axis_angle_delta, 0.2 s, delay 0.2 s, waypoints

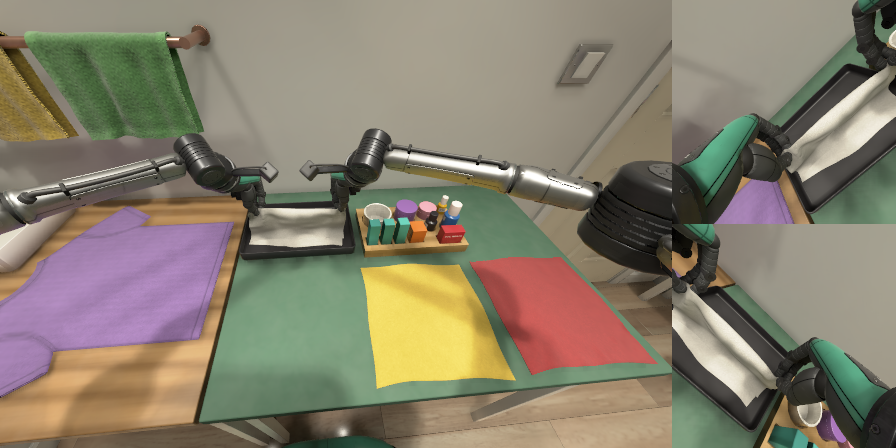R 609 -65 888, 0 0 -100, 98 18 0, 0, tips 15 45 122, 23 56 125, 5 54 123, -11 43 56, -22 42 51. L 610 143 885, -1 1 -100, -99 17 1, 0, tips 17 -46 121, 24 -58 125, 5 -54 124, -10 -43 56, -22 -42 51. Base. Head -5 36. Camera 150 -8 1281, 71 -7 -70, -9 -100 1

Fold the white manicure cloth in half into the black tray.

right position: -1.8 0.0 0.9; rotation: 0.84 -0.53 0.12 0.6; thumb: 0.3 2.0 -1.0; index: -0.2 -1.3 -0.5; middle: 0.0 -0.9 -0.5; ring: 0.1 0.0 0.0; little: 0.1 0.0 0.1
left position: -1.7 0.1 0.8; rotation: -0.94 -0.29 -0.17 0.6; thumb: 0.2 -2.0 -1.0; index: -0.3 1.4 -0.5; middle: 0.1 1.0 -0.5; ring: 0.0 0.0 0.0; little: 0.0 0.0 0.0
head: 0.1 -0.9
